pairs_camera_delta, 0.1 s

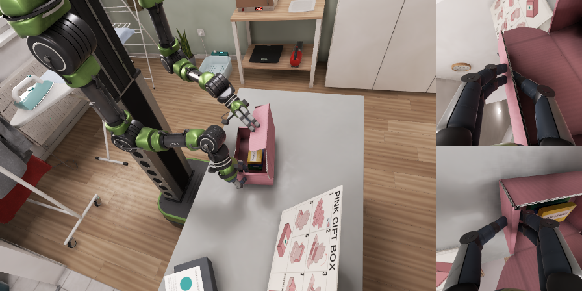R 98 119 956, 53 33 78, 1 -93 38, 4, tips 0 -10 143, 12 11 145, -12 11 146. L 135 -65 902, 46 65 -61, 53 35 77, 0, tips 0 6 144, 12 -10 146, -12 -8 146. Base. Camera 1769, -19 -60 -78

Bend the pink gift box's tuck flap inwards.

R: position x=+0 y=+0 z=-1 rotation rx=+0.1 ry=+0.0 rz=+0.0 grip=-4 thumb thumb_x=+0 thumb_y=+18 thumb_z=-10 index index_x=+0 index_y=-15 index_z=-7 middle middle_x=+0 middle_y=-16 middle_z=-7 | L: position x=-4 y=-5 z=-5 rotation rx=-5.0 ry=-7.4 rz=+2.4 thumb thumb_x=+0 thumb_y=+0 thumb_z=-1 index index_x=+0 index_y=-1 index_z=+0 middle middle_x=+0 middle_y=+0 middle_z=+1 | base forward=+0 left=+0 turn_left=+0.0
